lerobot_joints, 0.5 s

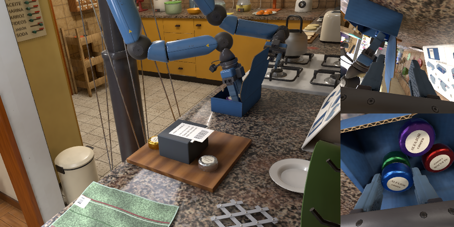R joints -30 8 88 -9 -81 32, 499 -11 57, 30 -1 -95, 3 100 0, 53. L joints 25 27 51 62 -104 -103, 545 225 127, 6 -92 -39, 99 12 -12, 44. Torso joints 841. Base. Camera 921 -1085 542, -52 74 -43, 83 55 -8
{"right_j1.pos": -30.4, "right_j2.pos": 8.0, "right_j3.pos": 88.5, "right_j4.pos": -9.4, "right_j5.pos": -81.4, "right_j6.pos": 32.1, "right_grip.pos": 56, "left_j1.pos": 25.4, "left_j2.pos": 26.6, "left_j3.pos": 51.3, "left_j4.pos": 62.3, "left_j5.pos": -104.3, "left_j6.pos": -102.9, "left_grip.pos": 47, "t1.pos": 841.0, "forward.pos": 0.0, "left.pos": 0.0, "turn_left.pos": 0.0}

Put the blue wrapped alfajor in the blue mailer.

{"right_j1.pos": -30.4, "right_j2.pos": 7.7, "right_j3.pos": 87.2, "right_j4.pos": -9.2, "right_j5.pos": -79.6, "right_j6.pos": 32.4, "right_grip.pos": 72, "left_j1.pos": 25.4, "left_j2.pos": 26.6, "left_j3.pos": 51.3, "left_j4.pos": 62.3, "left_j5.pos": -104.3, "left_j6.pos": -102.9, "left_grip.pos": 47, "t1.pos": 841.1, "forward.pos": -0.1, "left.pos": -0.1, "turn_left.pos": 0.0}
